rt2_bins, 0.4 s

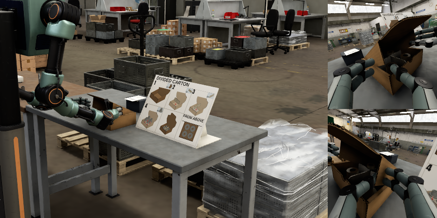R 440 -89 918, 79 60 -10, 61 -76 23, 7, tips 0 -14 146, 12 13 147, -12 7 146. L 406 104 914, 78 -61 -11, -62 -75 -25, 32, tips 0 25 146, 12 -24 146, -12 -24 147. Base. Camera -913 -1760 1548, 69 67 -28, 70 -71 1

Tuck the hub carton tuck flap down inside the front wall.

0 128 128 128 128 128 128 255 128 128 128 128 128 128 128 128 128 115 152 155 145 155 82 155 128 132 128 128 123 128 128 124 128 128 128 128
